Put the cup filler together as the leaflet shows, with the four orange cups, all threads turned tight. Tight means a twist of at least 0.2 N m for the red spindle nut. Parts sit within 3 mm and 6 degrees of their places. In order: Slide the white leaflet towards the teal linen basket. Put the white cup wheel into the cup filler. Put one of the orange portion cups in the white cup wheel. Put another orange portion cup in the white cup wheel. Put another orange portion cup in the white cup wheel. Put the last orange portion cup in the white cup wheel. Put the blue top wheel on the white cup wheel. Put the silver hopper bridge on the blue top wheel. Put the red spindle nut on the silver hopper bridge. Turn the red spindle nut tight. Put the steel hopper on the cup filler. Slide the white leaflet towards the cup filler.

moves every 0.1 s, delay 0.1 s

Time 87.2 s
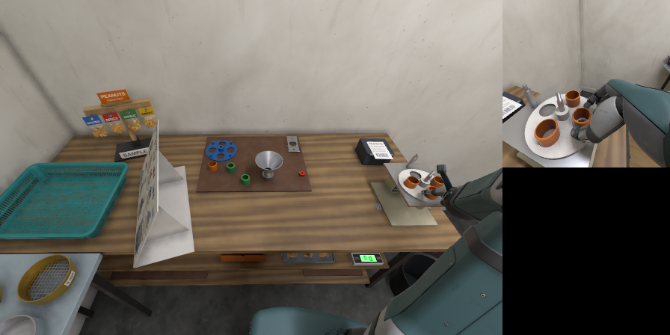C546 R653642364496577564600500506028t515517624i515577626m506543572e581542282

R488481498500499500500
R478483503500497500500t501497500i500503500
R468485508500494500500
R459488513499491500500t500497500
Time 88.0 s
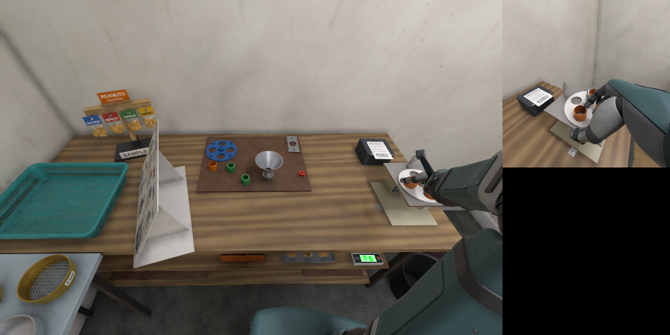C546 R626630370485578560597500525033t515514624i515580626m506543574e565535273

R447498522497486499500
R446499522497486499500
R445500522497485499500
R445501522497485499500
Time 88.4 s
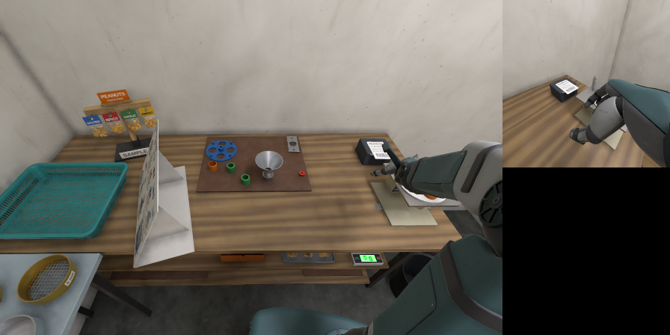C546 R607629377476581554591499541033t515514624i515580626m506543574e562535272

R445502522497485498500
R446503522498485498500
R445504522497485498500
R445506521497485498500
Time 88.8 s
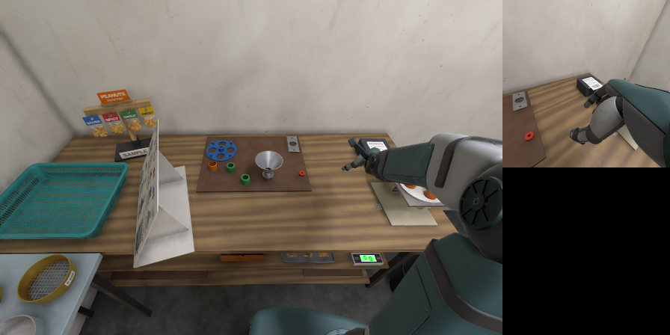C546 R585630384468584545580499560033t515514624i515580626m506543574e559535274

R445508520498485498500
R445510520498485498500
R445511520498485498500
R445511520498486497500
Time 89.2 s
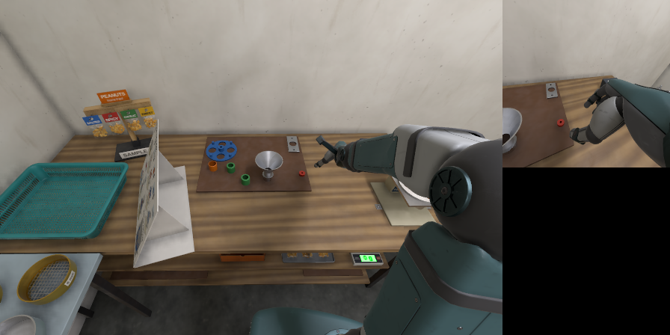C546 R562633392463587534565499576033t515514624i515580626m506543574e556537281

R445509521498486498500
R446507522498486498500
R446506523498487497500
R446506523499487497500
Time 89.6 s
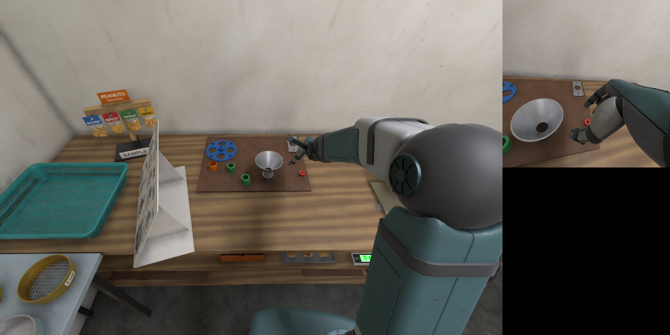C546 R538637401461590521546499589033t515514624i515580626m506543574e551541292

R446507523499488498500
R446508522499489498500
R446510521499489498500
R447513519499489498500
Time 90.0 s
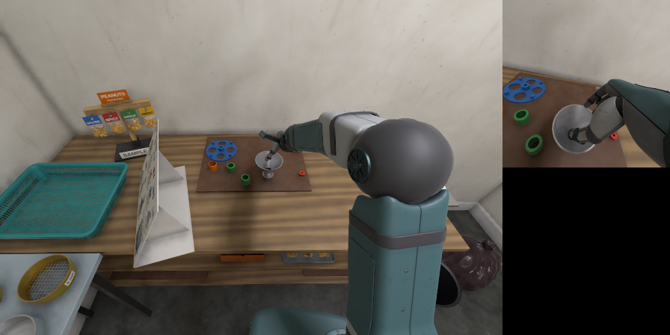C546 R518640408461591513532500595033t515514624i515580626m506543574e545546300

R448515518500490498500
R448517517500491499500
R448519515500491499500
R449521514500492499500
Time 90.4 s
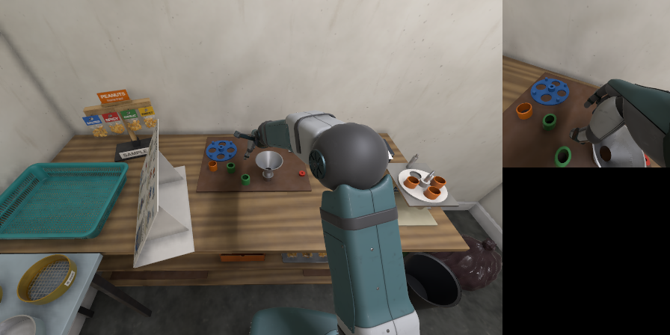C546 R496646415463593506517500598033t515514624i515580626m506543574e537555310

R450522514500493500500
R453522513501494501500
R459520510501495501500
R467518508500496501500
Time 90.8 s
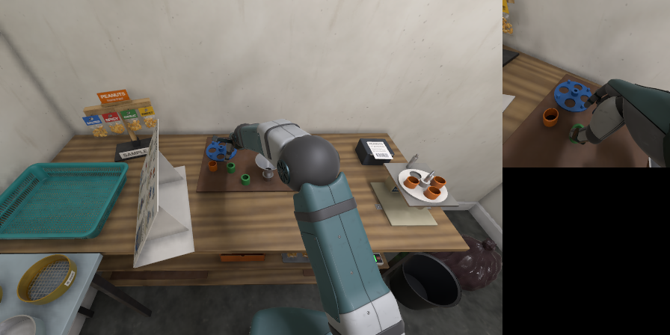C546 R476655421463593502506500600033t515514624i515580626m506543574e527567318

R475515506500497501500
R484511504
R493505501
hold
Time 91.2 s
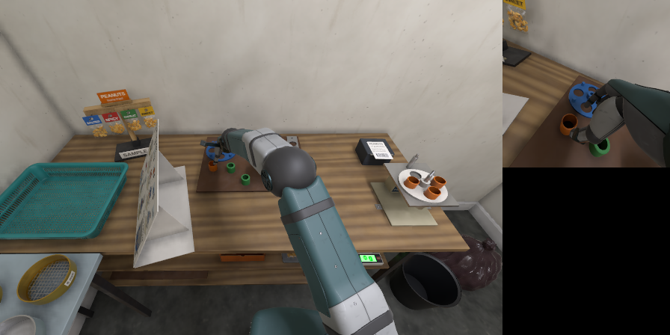C546 R465662423463593500502501600033t515514624i515580626m506543574e521576322

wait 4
R501499500
hold
hold
hold
R498507499500499500500
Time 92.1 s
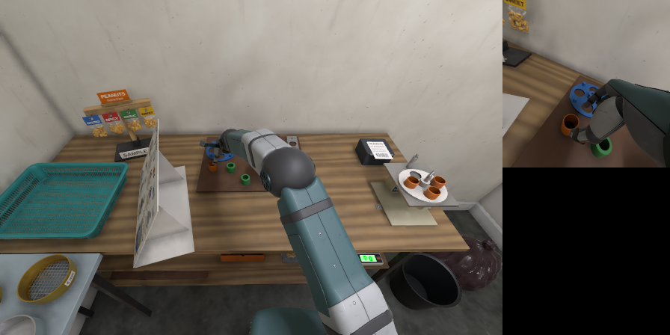C546 R464662423462593500502500600033t515514624i515580626m506543574e521576322

R495513499
R493518499500499500500
R493519500500499500500t500501500i500499500
R494518500t500505500i500495500
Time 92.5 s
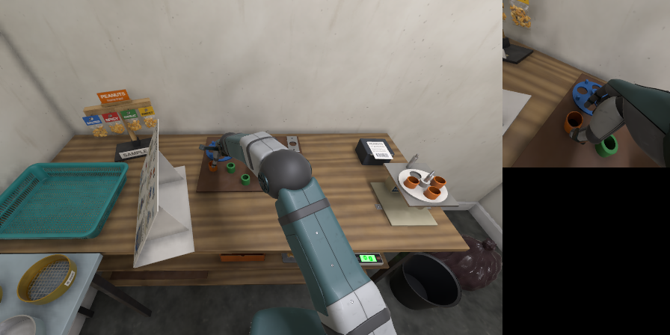C546 R463666423463593500501500600033t515514624i515580626m506543574e520579323

R495514499500499500500t500503500i500497500
R496507499t500504500i500496500
Rt499500500i499500500
R500500500
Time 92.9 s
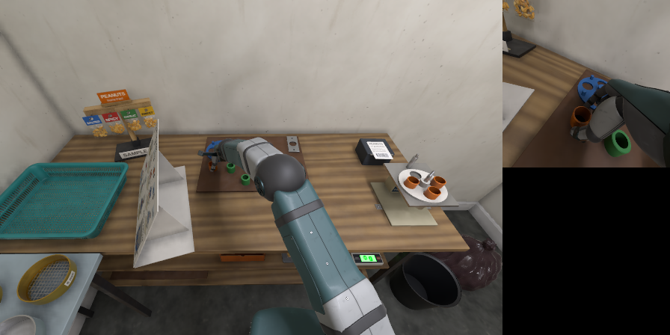C546 R460672423463593500500500600027t516517624i515576626m506543574e518583325

Rt500505500i500494500
Rt500511500
Ri500493500
Rt500501500
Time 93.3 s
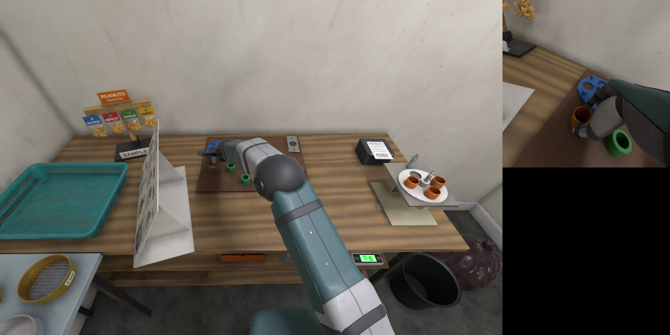C546 R460672423463593500500500600019t515523625i515572626m506543574e518583325

Rt501500499i501493498
Rt501505498i502490497m500500498
Rt501511498i502489498m500500497
Ri501491499m500500497
